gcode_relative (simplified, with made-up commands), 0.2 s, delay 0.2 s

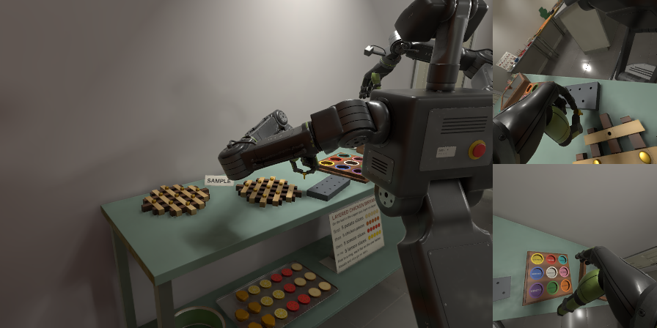R 463 -103 328, 1 0 -100, 100 0 1, 96, tips 15 -12 123, 21 106 124, 4 106 125, -13 107 122, -28 104 102. L 369 188 71, 1 -3 -100, 29 96 -3, 2, tips 17 -34 106, 20 -57 108, 7 -45 62, -10 -42 56, -22 -42 51. Base. Camera -663 638 484, 92 -21 -32, -22 -98 0

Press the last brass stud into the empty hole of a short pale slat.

T2 G91 G1 X-2.6 Y15.4 Z-11.4 A-0.1 B0.0 C2.9 S0.0
